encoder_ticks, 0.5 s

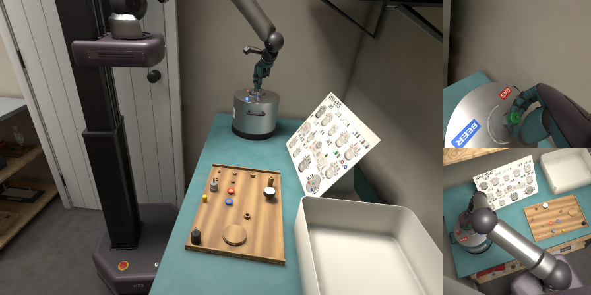R joints -27 68 -27 78 -102 -62 49, 567 203 1022, -1 -1 -100, -3 100 -1, 17, tips 15 29 124, 24 61 125, 6 61 125, -10 41 58, -21 40 53. Torso joints 936. Base. Camera 286 -992 1394, 9 85 -51, 100 -8 4
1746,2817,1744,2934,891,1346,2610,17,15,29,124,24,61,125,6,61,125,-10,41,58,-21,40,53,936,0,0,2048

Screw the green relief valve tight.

1718,2757,1769,3079,1092,1537,2668,2,17,52,116,22,49,121,5,48,120,-11,43,56,-21,42,50,936,0,0,2048
